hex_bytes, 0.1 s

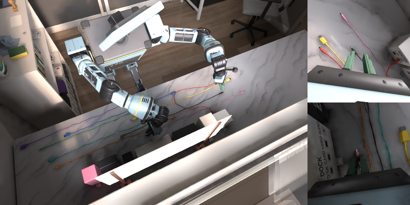R -39 1054 386, -39 90 -18, -42 0 91, 10. L 452 969 680, 38 91 -19, -43 -1 -90, 25. Base. Camera 1069, 0 87 50, 100 0 0

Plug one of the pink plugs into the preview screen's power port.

80B8067E1800800800FFF7ED8197F58058017F3C4B800800800
